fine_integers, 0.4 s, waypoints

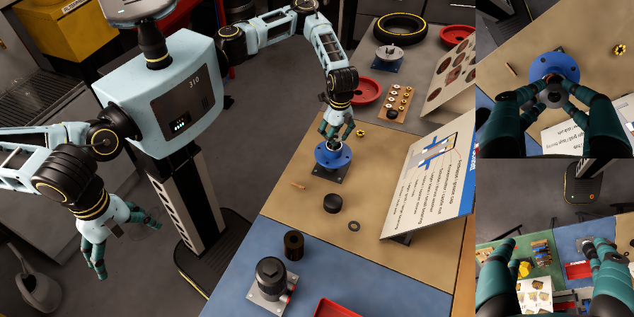R 318 -352 394, 0 0 -100, 0 100 0, 112, tips 19 -66 131, 19 66 131, -19 66 131, -19 -66 131. L 396 328 163, 0 0 -100, 33 94 0, 20, tips 19 17 131, 19 -19 131, -19 -20 131, -19 19 131. Base. Camera 736 -374 951, -51 42 -75, 74 66 -13
31752,-35224,39445,2,-31398,-16,11170,1858,-6585,13116,1857,6570,13121,-1857,6570,13121,-1857,-6570,13121,39639,32831,16342,-5292,-30964,39,2041,1920,1721,13059,1857,-1940,13063,-1857,-2006,13078,-1857,1904,13058,0,0,0

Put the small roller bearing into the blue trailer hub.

31791,-35222,39428,6,-31401,-21,11170,1858,-6583,13116,1857,6567,13123,-1857,6567,13123,-1857,-6567,13123,39639,32831,13942,-5204,-30939,-37,591,1882,482,12604,1857,-82,12415,-1857,-160,12363,-1857,82,12337,8,-23,-4
